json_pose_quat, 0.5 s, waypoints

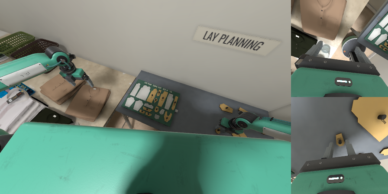R 317 -515 38, 0 0 -100, -47 -88 0, 40. L 485 437 250, 0 0 -100, 0 -100 0, 110. Base. Camera 121 5 746, 52 4 -86, 7 -100 0
{"right": {"position": [0.317, -0.515, 0.038], "rotation": [0.001, -0.970, 0.245, -0.002], "gripper": 0.040}, "left": {"position": [0.485, 0.437, 0.250], "rotation": [0.000, 1.000, 0.000, 0.000], "gripper": 0.110}, "base": [0.000, 0.000, 0.000]}

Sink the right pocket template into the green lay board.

{"right": {"position": [0.318, -0.515, 0.022], "rotation": [0.000, -0.969, 0.245, -0.002]}, "left": {"position": [0.486, 0.437, 0.250]}}
